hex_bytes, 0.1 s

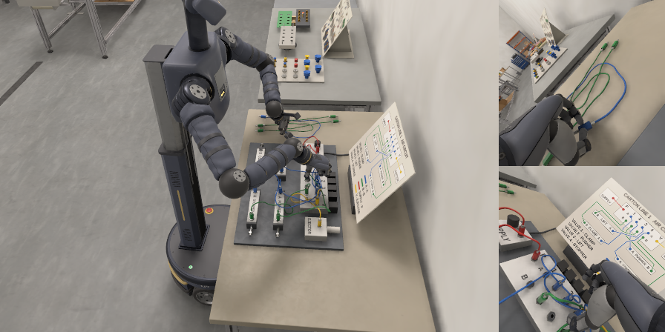R 224 1141 1224, 7 100 3, 96 -7 26, 46, tips 15 6 123, 15 89 124, 6 43 74, -10 40 66, -21 40 59. L 115 1225 1632, -1 100 0, -38 0 -93, 2, tips 18 -33 107, 18 -57 108, 6 -45 63, -10 -44 56, -22 -42 51. Base. Camera 1250, -3 66 75, 100 4 0

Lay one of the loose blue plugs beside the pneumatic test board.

80380B77E80080080083B80080080080080080080080080080080080080080080081080E85A8088087F4FFF800800800800800800800800800800800800800800800800800800
